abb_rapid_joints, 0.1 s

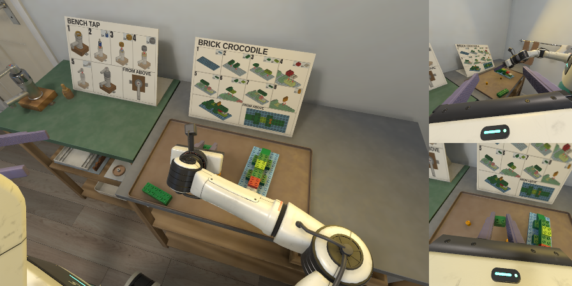R joints 87 17 -92 104 -143 76 81, 577 33 111, 75 18 -64, 24 -97 0, 31. L joints -37 33 75 129 -43 77 -32, 288 335 265, 66 -75 -7, -71 -65 28, 128. Torso joints 260. Base. Camera 206 -178 692, 54 27 -80, 44 -90 -1
T_ROB_R: MoveAbsJ [87.2,17.0,-92.1,104.5,-142.7,76.1,81.3], vmax, fine, tool0;
T_ROB_R: g_MoveTo 30.7;
T_ROB_L: MoveAbsJ [-37.2,32.8,75.2,129.4,-42.6,77.4,-32.0], vmax, fine, tool0;
T_ROB_L: g_MoveTo 128.0;
Set_torso [259.9];
Set_base [0.0,0.0,0.0];

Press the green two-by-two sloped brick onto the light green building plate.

T_ROB_R: MoveAbsJ [87.6,23.3,-92.4,104.9,-142.1,73.6,79.9], vmax, fine, tool0;
T_ROB_R: g_MoveTo 0.2;
T_ROB_L: MoveAbsJ [-37.2,32.7,75.1,129.4,-42.7,77.4,-32.1], vmax, fine, tool0;
Set_base [-0.1,0.0,0.0];
